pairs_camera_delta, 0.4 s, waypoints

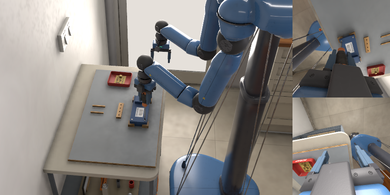R 85 -223 2285, 0 74 67, 100 7 -7, 86. L -6 10 1894, 0 74 67, -81 -39 44, 33. Base. Camera 1468, 0 -74 -67

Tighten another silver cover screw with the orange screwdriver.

R: position x=+0 y=+0 z=+0 rotation rx=-0.1 ry=+0.4 rz=+0.2 | L: position x=+1 y=+3 z=+0 rotation rx=+0.0 ry=+39.5 rz=+35.7 grip=-33 | base forward=-1 left=+1 turn_left=+0.0
